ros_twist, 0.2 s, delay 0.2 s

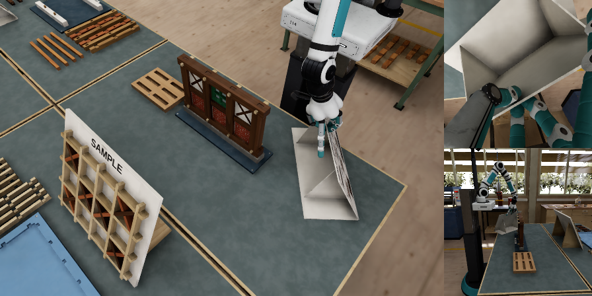R 375 260 256, -23 27 -94, -60 72 35, 0, tips 0 -7 146, 106 -34 135, 6 7 147, -6 7 146, -107 -35 134. Base. Camera 1068 437 1007, -43 -40 -81, -68 74 -1

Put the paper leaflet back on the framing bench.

twist: {linear: {x: -0.076, y: 0.063, z: 0.122}, angular: {x: -0.02, y: -0.01, z: 0.22}}
gripper: {position: 0.007}
thumb: {thumb_x: 0.000, thumb_y: 0.000, thumb_z: 0.000}
index: {index_x: -0.014, index_y: 0.005, index_z: 0.010}
middle: {middle_x: 0.000, middle_y: 0.000, middle_z: 0.000}
ring: {ring_x: 0.000, ring_y: 0.000, ring_z: 0.000}
little: {little_x: 0.007, little_y: 0.002, little_z: 0.004}
cmd_vel: {linear: {x: 0.000, y: 0.000}, angular: {z: 0.00}}
